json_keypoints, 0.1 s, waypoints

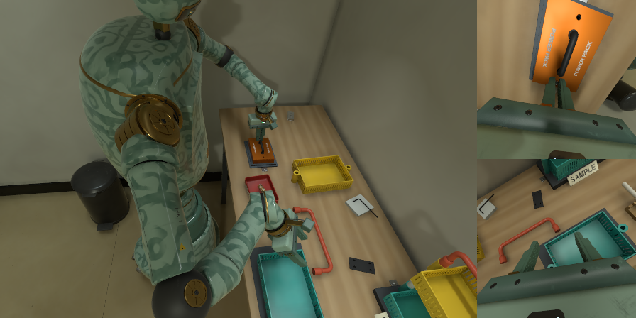R 434 -322 141, 63 -13 -77, -19 -98 1, 69. L 355 233 48, 0 -1 -100, -98 -19 0, 7. Base. Camera 209 -665 861, 5 68 -73, 100 0 7
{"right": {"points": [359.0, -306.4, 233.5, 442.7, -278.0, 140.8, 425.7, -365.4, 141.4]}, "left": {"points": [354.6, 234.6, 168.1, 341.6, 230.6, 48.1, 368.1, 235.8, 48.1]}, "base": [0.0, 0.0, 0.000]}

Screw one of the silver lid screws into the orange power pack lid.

{"right": {"points": [359.8, -305.8, 232.9, 443.4, -277.4, 140.3, 426.4, -364.8, 140.9]}, "left": {"points": [355.1, 235.1, 167.8, 337.6, 229.8, 47.8, 373.8, 237.0, 47.9]}, "base": [0.2, 0.3, -0.001]}
